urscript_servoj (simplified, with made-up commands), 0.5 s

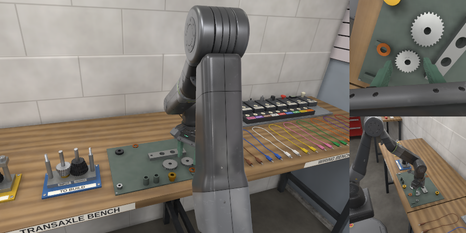R joints 9 34 93 0 53 -130, 503 -135 28, 0 0 -100, 86 51 0, 61. Torso joints 429. Base. Camera -138 215 564, 82 -36 -45, -38 -92 6
servoj([0.1551, 0.5945, 1.6198, -0.0004, 0.9260, -2.2622])
rq_move(114)
set_torso([0.429])
set_base([0.000, 0.000, 0.0000])

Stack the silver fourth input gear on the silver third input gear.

servoj([0.1553, 0.6155, 1.6311, 0.0000, 0.8940, -2.2638])
rq_move(207)
